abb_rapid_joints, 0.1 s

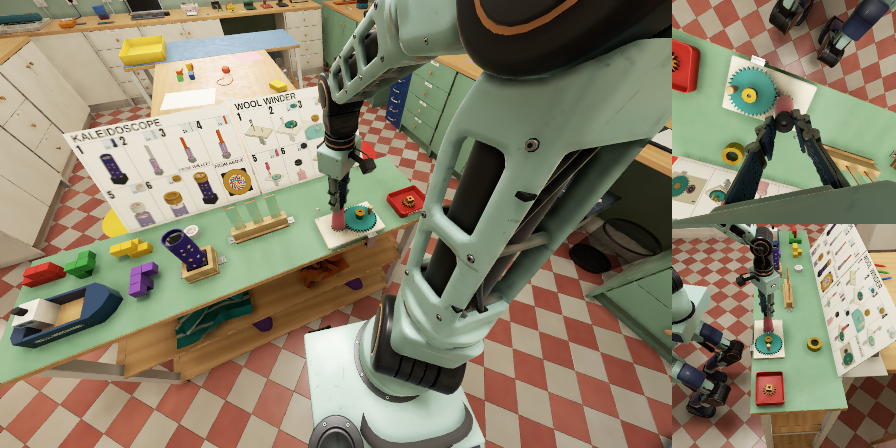R joints 27 7 33 120 -5 54 141, 405 25 897, 1 0 -100, -74 67 0, 28. Torso joints 225. Camera -8 120 1353, 59 -12 -80, -20 -98 0
MoveAbsJ [27.0,7.0,32.9,119.8,-4.8,54.1,140.9], vmax, fine, tool0;
g_MoveTo 28.3;
Set_torso [224.6];

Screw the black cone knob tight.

MoveAbsJ [26.3,7.1,32.2,119.7,-4.8,54.2,146.3], vmax, fine, tool0;
g_MoveTo 0.0;
